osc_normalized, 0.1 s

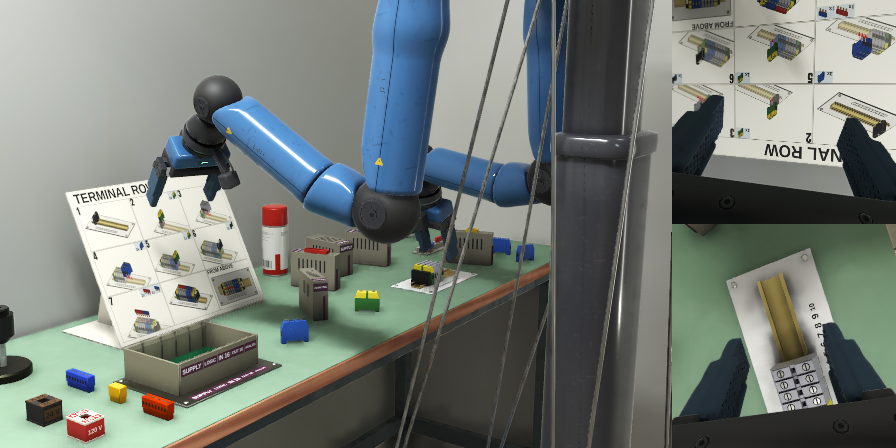R 356 -359 72, 1 -44 -90, -99 14 -8, 62. L 532 216 248, 63 -23 -74, 34 94 0, 94. Base. Camera -564 1248 490, 59 -79 -20, -80 -60 0

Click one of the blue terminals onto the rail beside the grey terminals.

[-0.010, -0.052, 0.025, 0.033, -0.053, -0.098, -0.32, 0.000, 0.000, 0.000, 0.000, 0.000, 0.000, -1.00, 0.000, 0.000, 0.000]
